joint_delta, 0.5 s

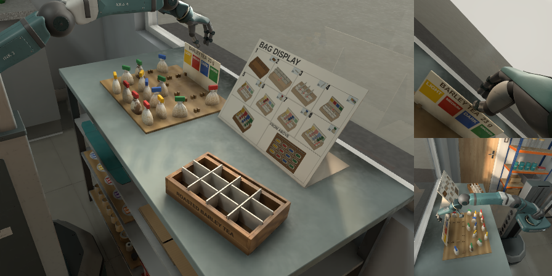R joints 90 56 35 39 -1, 68 -813 181, -1 -21 -98, 1 -98 21, 18, tips 16 30 124, 22 63 126, 4 63 125. Torso joints 473. Base. Camera -1010 -92 642, 67 -48 -57, -55 -83 5

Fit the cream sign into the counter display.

R499498570431500500i500500499m500500500 B500500500
